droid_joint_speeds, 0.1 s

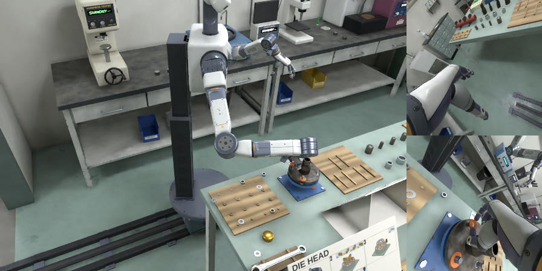R joints 11 53 -1 85 -88 99 67, 440 -422 910, 24 9 -97, -36 93 0, 12, tips 17 28 107, 17 65 108, 7 45 63, -10 42 56, -22 41 51. L joints 19 44 -14 129 43 -89 23, 477 244 1016, 0 0 -100, -97 26 0, 96, tips 15 12 123, 21 -106 124, 4 -106 125, -13 -107 122, -28 -104 102. Torso joints 773. Base. Camera 72 -1501 1906, -3 79 -61, 100 3 -1

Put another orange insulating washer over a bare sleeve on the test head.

[-0.01, -0.02, -0.02, -0.03, -0.02, -0.03, -0.04, 1.00, 0.000, 0.000, 0.000, 0.000, 0.000, 0.000, 0.000, 0.000, 0.000, 0.000, 0.000, 0.000, 0.000, 0.000, 0.000, 0.00, 0.00, 0.00, 0.00, 0.00, 0.00, 0.00, 0.00, 0.000, 0.000, 0.000, 0.000, 0.000, 0.000, 0.000, 0.000, 0.000, 0.000, 0.000, 0.000, 0.000, 0.000, 0.000, 0.000, 0.000, 0.000, 0.00]
